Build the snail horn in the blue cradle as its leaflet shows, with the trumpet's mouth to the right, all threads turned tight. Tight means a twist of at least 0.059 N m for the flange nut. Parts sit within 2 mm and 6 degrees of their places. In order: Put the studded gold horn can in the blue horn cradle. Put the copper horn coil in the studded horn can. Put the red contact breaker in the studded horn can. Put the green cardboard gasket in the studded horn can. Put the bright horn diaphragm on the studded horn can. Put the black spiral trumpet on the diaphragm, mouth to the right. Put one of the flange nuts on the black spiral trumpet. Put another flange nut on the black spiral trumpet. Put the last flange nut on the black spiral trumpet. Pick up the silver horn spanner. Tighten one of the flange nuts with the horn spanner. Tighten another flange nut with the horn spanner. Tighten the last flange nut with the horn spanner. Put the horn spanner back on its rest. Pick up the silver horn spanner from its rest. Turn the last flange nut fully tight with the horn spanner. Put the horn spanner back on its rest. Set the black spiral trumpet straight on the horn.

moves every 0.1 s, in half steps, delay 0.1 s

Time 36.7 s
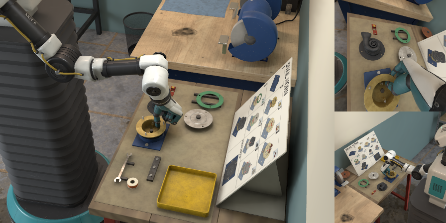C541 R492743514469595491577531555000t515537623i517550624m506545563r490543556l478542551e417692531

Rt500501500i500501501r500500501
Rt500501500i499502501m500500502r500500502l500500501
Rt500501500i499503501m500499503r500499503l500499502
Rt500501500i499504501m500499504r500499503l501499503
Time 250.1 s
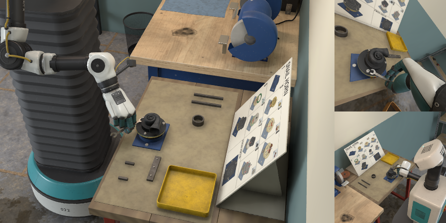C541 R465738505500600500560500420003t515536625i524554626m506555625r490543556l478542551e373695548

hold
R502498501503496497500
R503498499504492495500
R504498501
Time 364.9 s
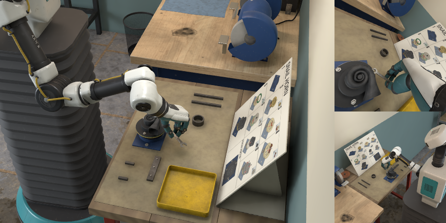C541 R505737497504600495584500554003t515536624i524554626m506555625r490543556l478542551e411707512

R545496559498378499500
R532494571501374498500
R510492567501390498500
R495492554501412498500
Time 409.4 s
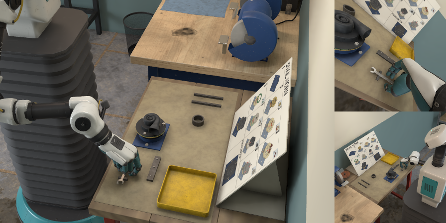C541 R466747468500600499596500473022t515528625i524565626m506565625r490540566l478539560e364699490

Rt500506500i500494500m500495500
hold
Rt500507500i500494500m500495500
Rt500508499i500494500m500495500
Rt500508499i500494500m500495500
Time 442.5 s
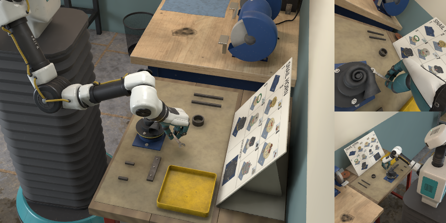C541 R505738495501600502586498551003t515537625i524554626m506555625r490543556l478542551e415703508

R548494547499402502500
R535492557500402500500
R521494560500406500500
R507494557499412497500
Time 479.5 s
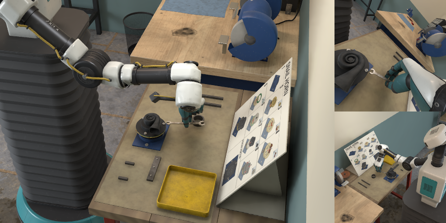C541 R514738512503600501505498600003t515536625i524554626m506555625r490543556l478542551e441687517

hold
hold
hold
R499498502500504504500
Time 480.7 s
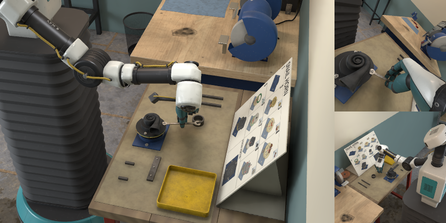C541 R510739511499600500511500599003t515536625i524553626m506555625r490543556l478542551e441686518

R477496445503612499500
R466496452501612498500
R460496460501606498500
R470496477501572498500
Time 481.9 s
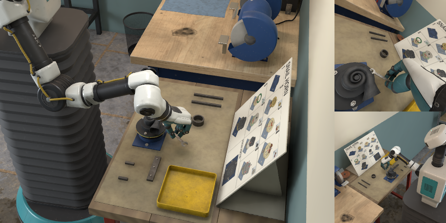C541 R507738498500600501581499559003t516536625i524554626m506555625r490543556l478542551e417703510

R546492553500400500500
R534492561500396500500
R519494566500398500500
R502494564498406499500t501513495m500496498
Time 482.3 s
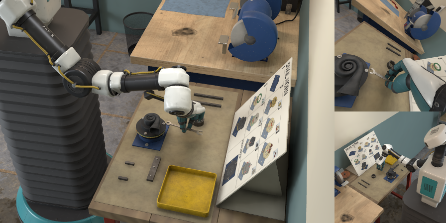C541 R513738506499600502536499593003t516536625i524554626m506555625r490543556l478542551e434692513

R491494555498420499500
R488494534500448500500
hold
hold
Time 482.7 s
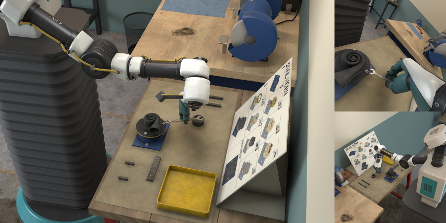C541 R513737515499600501491499600003t515537624i524554626m506556625r490543556l478542551e447680520

R497498501
hold
hold
R497498501501508498500
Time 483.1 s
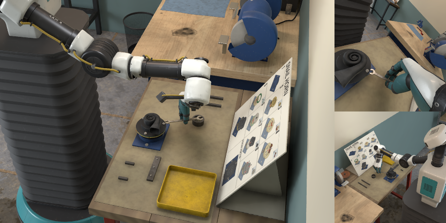C541 R513737515499600501490498600003t515537624i524554626m506556625r490543556l478542551e448679520

R497500497503514499500
R491504494503512499500t503512497
R489502496
R486502498
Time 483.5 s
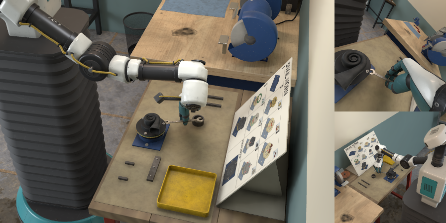C541 R512739514500600503497497600003t515536625i524553626m506556625r490543556l478542551e445683519

R486498492500508500500
R486498475500542500500
R490498455500582500500
R484498444500608500500
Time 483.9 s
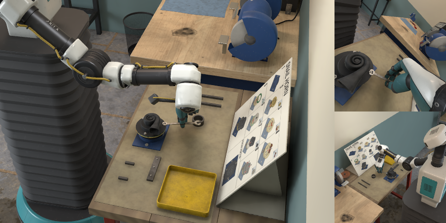C541 R511739511500600503512497599003t515536625i524553626m506556625r490543556l478542551e441687517

R475496445500616500500
R463496453500614500500
R459496462501606498500
R470496479501574498500
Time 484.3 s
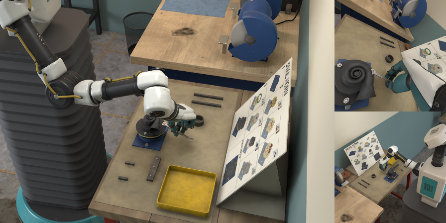C541 R506739500501600502576498565003t515537625i524554626m506556625r490543556l478542551e420702511

hold
R497498501i497491496
hold
hold
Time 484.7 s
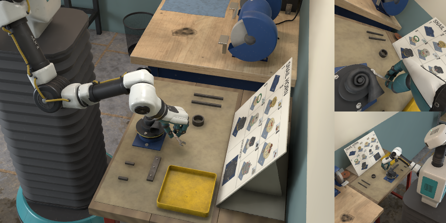C541 R504739498502600502589497546003t515536625i524553626m506556625r490543556l478542551e410707511

R508494497500496500500
R519492495500486500500
R537490511500452500500
R547492534498416499500
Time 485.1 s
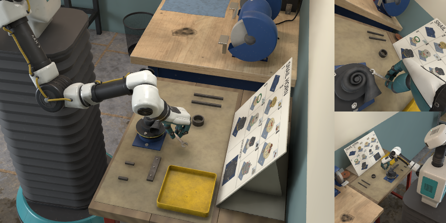C541 R506738497502600502586497551003t515536625i523553625m506556625r490543556l478542551e412706510

R546492553498398499500
R533492563500394500500t503513496i499493497
R519494566500400500500
R504492564500406500500
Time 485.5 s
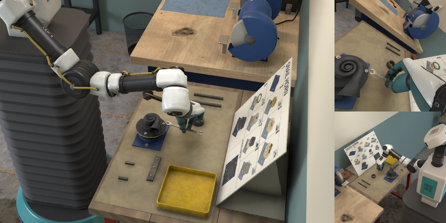C541 R513738507500600503538497592003t515536625i524553625m506556625r490543556l478542551e432694513

R492494553500420500500
R489494532500450500500
hold
hold
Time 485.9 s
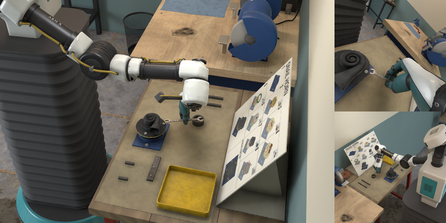C541 R513738515499600503494497600003t515536625i524554625m506556625r490543556l478542551e446681519

hold
hold
R499496502498504495500
R496496499495506491500
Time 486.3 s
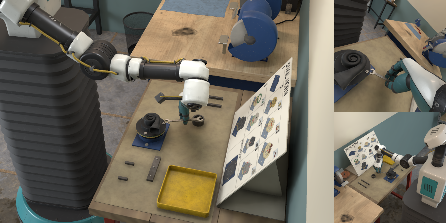C541 R513738515499600503494497600003t515536625i524554625m506556625r490543556l478542551e446681519

R491500496
R488502497498502495500
R486502497
R483500493500506500500
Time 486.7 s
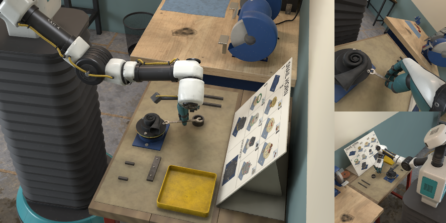C541 R512738514504600501497499600003t515536625i524553625m506556625r490543556l478542551e443686519

R486498475499542502500
R489498457500580500500
R486498445500608500500
R478496443501614498500
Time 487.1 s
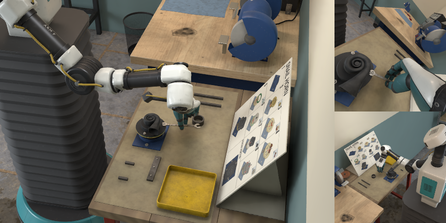C541 R510739508504600499529500596003t515537625i524553625m506557626r490543556l478542551e435693516

R466496450500614500500m499492497
R459498458500608500500
R465496475500574500500
R480498490500534500500
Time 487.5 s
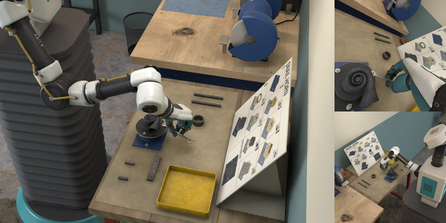C541 R505738499503600497586499550003t514539624i525555626m506559627r490543556l478542551e411707513

Rt504510497i497491497
Rm500489495
hold
R495498502497496501500
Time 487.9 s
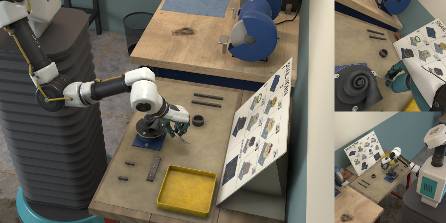C541 R504738499502600498588499547003t514539624i524555626m506559627r490543556l478542551e410707513

R499498504498488499500
R501498507500482500500
R503498508499478502500
R504498510499478502500
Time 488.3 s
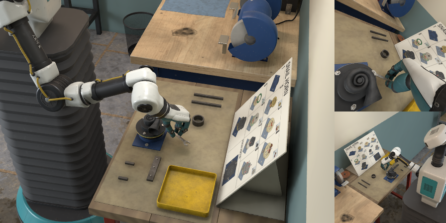C541 R505738499503600498585499553003t514538625i523554626m507557626r490543556l478542551e411707512

R506498511500478500500
R504498510500482500500
hold
hold
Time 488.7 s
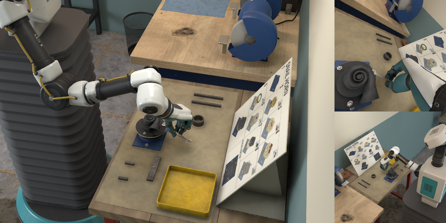C541 R506739500503600498577499564003t515537625i523554626m506556626r490543556l478542551e415705512

hold
R502496501t504513495i499493497m499493496
R504496500
R508496497
R510496496
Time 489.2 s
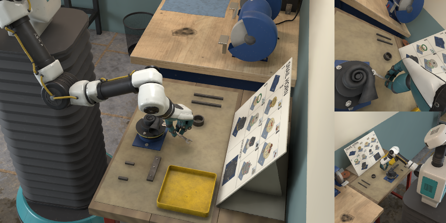C541 R506739500503600498577499564003t516536625i524553625m506555625r490543556l478542551e416704512

R513494494
R513492494
R513490494
R510490496t502513496m500495497
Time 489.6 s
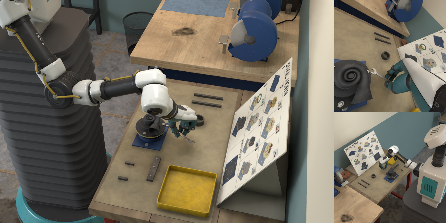C541 R509738499503600498577499564003t517536624i524554625m506555625r490543556l478542551e418703511

R508492497
hold
hold
hold
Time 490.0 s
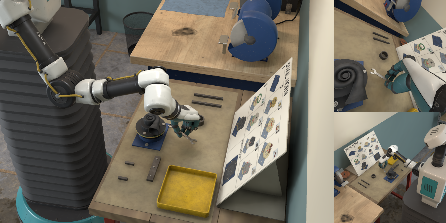C541 R510737498503600498577499564003t516536625i524554625m506555625r490543556l478542551e420701511

R495498507503490503500t501513496m500495498
R496498511504480506500
R495498513507472509500
R497496512507474509500
R496496509504482506500
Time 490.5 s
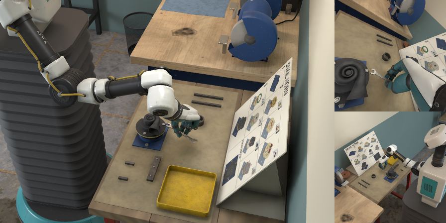C541 R510738499500600500570500572003t516536625i524554625m507555625r490543556l478542551e423699510

R498496506501492503500
R497496503
hold
hold
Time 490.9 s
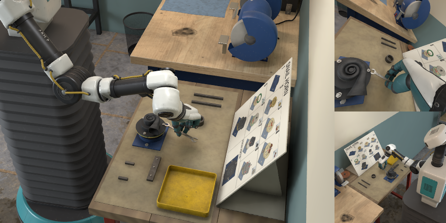C541 R509738500497600502564501577003t516536625i524554625m507555625r490543556l478542551e426697510

R497496503499504497500
R496498505498506495500
R491502505
R489502506
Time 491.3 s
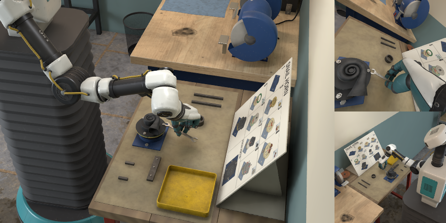C541 R509738500498600502565500576003t516536625i524554625m507555625r490543556l478542551e425698510

R486502507498500499500
R484498507498504499500
R479498498500524500500
R478496489500544500500
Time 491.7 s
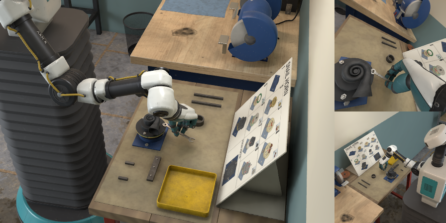C541 R507739501499600500566500575003t516536625i524554625m507555625r490543556l478542551e422700511

R483498489500538500500
hold
R494498498500504500500
R496498500
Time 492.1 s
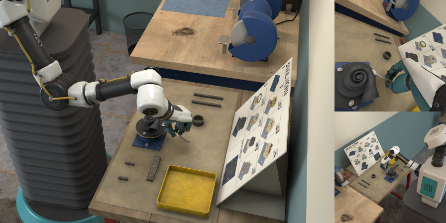C541 R505738499500600501580500559003t515537624i524554626m507556626r490543556l478542551e415704510

hold
R499496504500490500500
R504496510499474502500
R508496512499470502500
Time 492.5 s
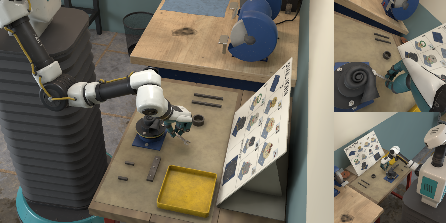C541 R505739499500600501580499560003t515537624i524554626m507556626r490543556l478542551e415704510

R507496509500480500500
R506496502
R507496499
R512494496
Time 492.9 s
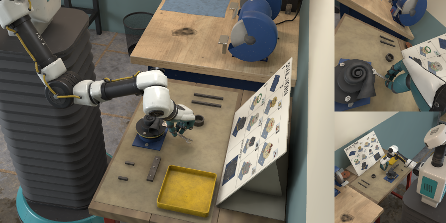C541 R506739500499600501571500570003t516537624i524554626m507556625r490543556l478542551e420701510

R513494494
R513492494
R513492494
R512490496
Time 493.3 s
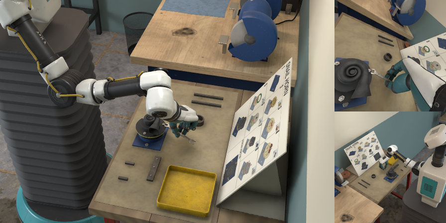C541 R509738499499600501571500570003t516537624i524554626m507556625r490543556l478542551e423699510

hold
hold
hold
R497478501
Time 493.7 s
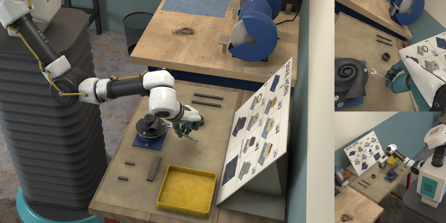C541 R510738498499600501571500570003t516537624i524554626m507556625r490543556l478542551e424699510

R499460502t501512496i498493498m499493497
R500446500
R496448500500502500500
R483454495500514500500
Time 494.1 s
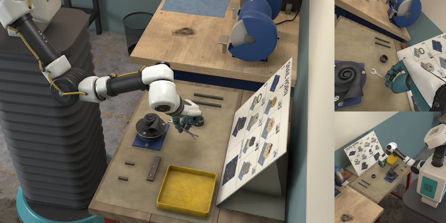C541 R511731498500600501571500570003t516537624i524554626m506555625r490543556l478542551e424698509

R469466492500528500500
R452480485499544502500
R445490482500554500500
R439496480500560500500
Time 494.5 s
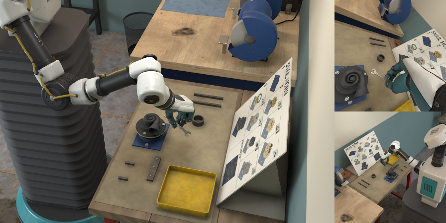C541 R503726495499600501586500551003t516537624i524554626m506555625r490543556l478542551e414703506

R439498480500560500500
R441498481500558500500
R441498481500560500500
R441500481498560499500
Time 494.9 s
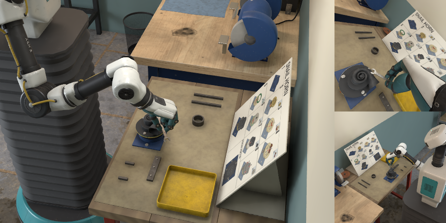C541 R493726491500600501598500519003t516537624i524554626m506555625r490543556l478542551e401707504

R441498481498560499500
R439498480499560502500
R439498480499560502500
R442502479499558502500
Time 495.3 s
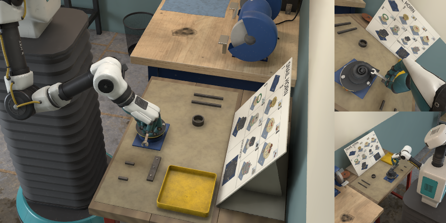C541 R482726487500600501598500479003t516537624i524554626m506555625r490543556l478542551e388710506

R444506479500558500500
R452520485499548502500
R463534489499536502500t500512496m499494497
R480550496499520502500
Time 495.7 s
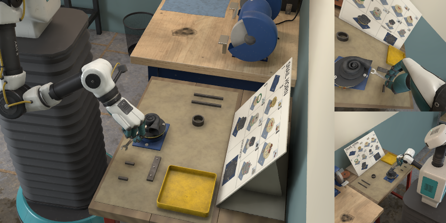C541 R472728483501600500585500447003t515537624i524554626m506555625r490543556l478542551e380712509

R494552500
R499536502
R502514501
hold
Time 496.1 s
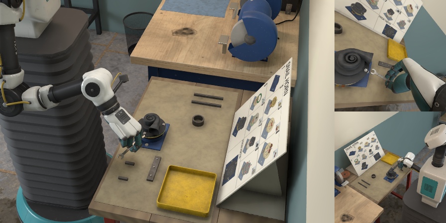C541 R470737483500600500582500442003t515537624i524554626m506555625r490543556l478542551e376713514

R501498503
hold
R502498505
R504498506501500496500
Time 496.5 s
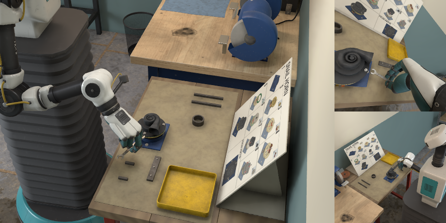C541 R470737483500600500582500442003t515537624i524554626m506555625r490543556l478542551e376714514

R505500509504498495500
R504500510504498495500
R503500508503498497500
hold
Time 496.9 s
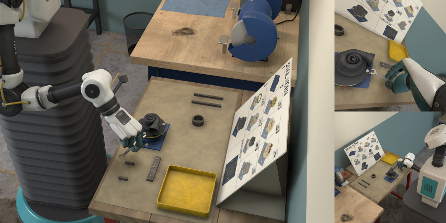C541 R471737484503600502582499443003t515537624i524554626m506555625r490543556l478542551e376713514

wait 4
R501498503
hold
hold
R503502508
R504506512
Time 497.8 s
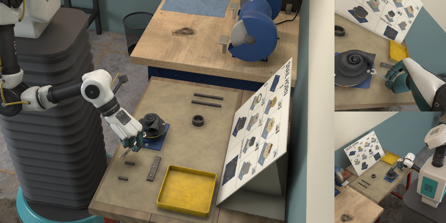C541 R471738484503600503582499443003t515537624i524554626m506555625r490543556l478542551e375714514

R506504517
R503500519498504499500
R494498521498528499500
R482498523500548500500
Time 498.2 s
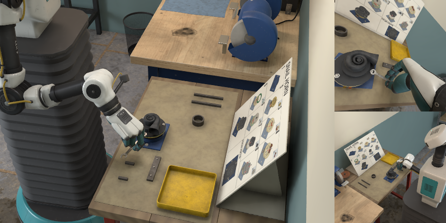C541 R472739487503600502581498442003t515537624i524554626m506555625r490543556l478542551e377716522

R484496517500544500500
hold
R498498506t502510497i499492497m500492496
hold
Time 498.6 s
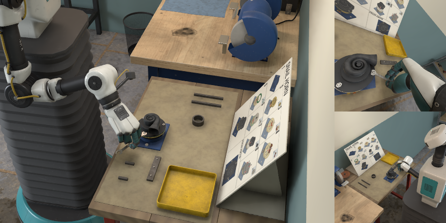C541 R470738489504600501566498425003t514538624i524555626m506557626r490543556l478542551e380717530

R498498506
R501498503500490500500
R508498497500474500500
R511498494500468500500
